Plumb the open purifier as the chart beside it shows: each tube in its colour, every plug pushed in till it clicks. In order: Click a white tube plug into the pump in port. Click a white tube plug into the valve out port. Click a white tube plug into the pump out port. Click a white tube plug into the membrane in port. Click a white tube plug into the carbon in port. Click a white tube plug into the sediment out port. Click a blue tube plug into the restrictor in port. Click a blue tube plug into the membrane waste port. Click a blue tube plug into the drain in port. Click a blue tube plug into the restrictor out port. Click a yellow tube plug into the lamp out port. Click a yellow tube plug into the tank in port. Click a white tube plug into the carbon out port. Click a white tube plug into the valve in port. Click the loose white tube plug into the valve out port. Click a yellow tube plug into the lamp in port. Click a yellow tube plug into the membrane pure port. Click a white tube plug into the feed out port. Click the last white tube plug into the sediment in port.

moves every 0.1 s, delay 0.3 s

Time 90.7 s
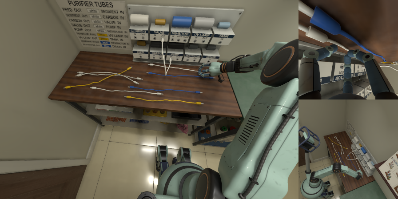C560 R587632387455571554411471464019t500462646i506503646m493502645e580537292 E506560

R500483501t500501500
hold
hold
hold
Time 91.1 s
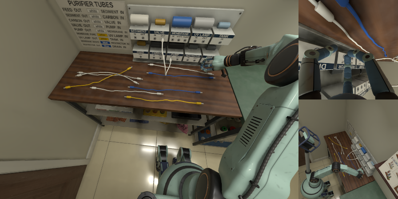C560 R587622389455571554411471464019t500462647i506503646m493502645e579534290 E506560

R501499501502511501500
R501499502504522502500
R501498501504527501500
R503499502503528500500
R503499502501528499500
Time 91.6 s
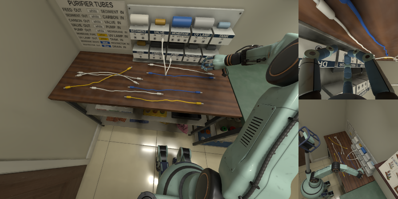C560 R588621389458570557410471469018t500463646i506503646m493502645e578532288 E506560

R503499502500528498500
R503499502499528498500
R504499503498528499500
R505499503497530500500
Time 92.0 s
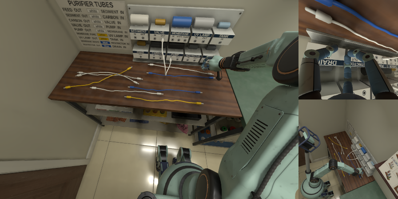C560 R590620391483567572405470506018t500463646i506503646m493502645e570525284 E506560

R505499503495532501500
R505499503494531502500
R505499503493530504500
R506499502493530506500
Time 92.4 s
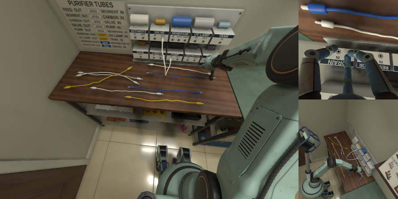C560 R593620392515570570416472546018t500463646i506503646m493502645e563522283 E506560

R506500502492529509500
R507501501492527511500
R507502501492526513500
R508503500492525515500
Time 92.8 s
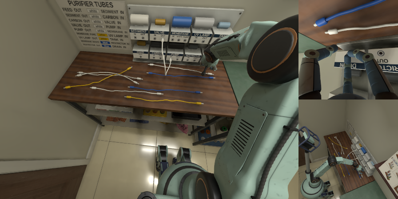C560 R596620392539577550447475581018t500463646i506503646m493502645e559526288 E506560

R509506500492524517500
R512514500492520518500
R513521499493516516500
R509516499495510510500
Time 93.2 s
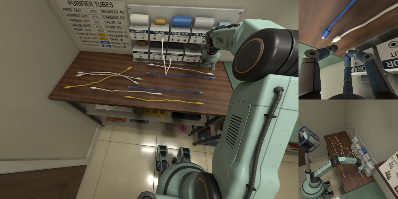C560 R599621391537590524486480597018t500463646i506503646m493502645e561535296 E506560

hold
hold
R500500500
hold
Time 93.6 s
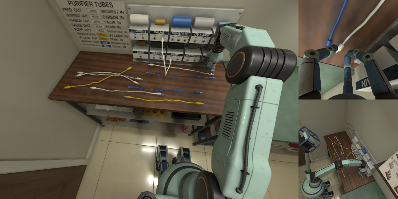C560 R603628390521598507514490599018t500463646i506503646m493502645e568548304 E506560

hold
hold
R501500500
hold
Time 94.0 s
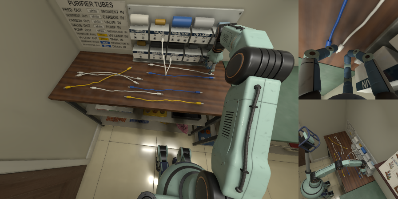C560 R603628391521598507514490599018t500463646i506503646m493502645e569549304 E506560

hold
hold
R503512499500504500500t500499494i497499487m503500488
R506522498500507500500
R506523498500507500500t500499495
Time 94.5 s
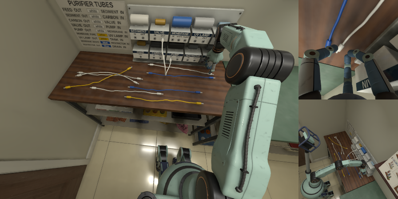C560 R603628391521598507514490599018t500463646i506503646m493502645e569549304 E506560

R504517498500505500500t500503494
R502513499
R501511500t500503496
R500511501t500502497
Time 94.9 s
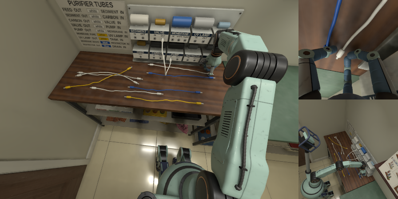C560 R605636390521598505522490597018t500462640i506502635m494501634e570552305 E506560

R500511501t500503498i497500498
R500509501501500499500t500504500i493498498m506499499
hold
R501507501501500500500
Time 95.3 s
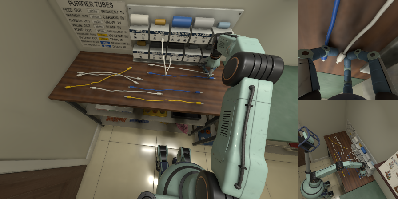C560 R605639390521598504523491597015t500467632i506502635m494501634e570554307 E506560

Rt500503500m506499498
hold
hold
Rt500499502i496500498m504501498
